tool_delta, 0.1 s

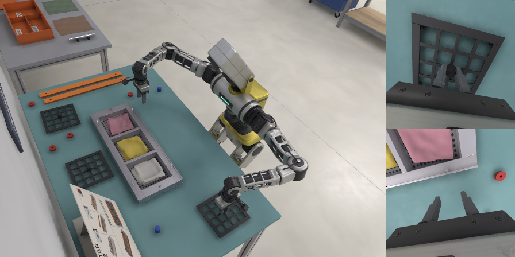R -186 1145 1282, 0 100 0, -55 0 84, 48. L 259 1236 658, 0 100 0, -82 0 -57, 21. Base. Camera 1267, 7 73 68, 100 -9 0

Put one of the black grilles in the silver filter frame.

R500500500 L500500487500500500479
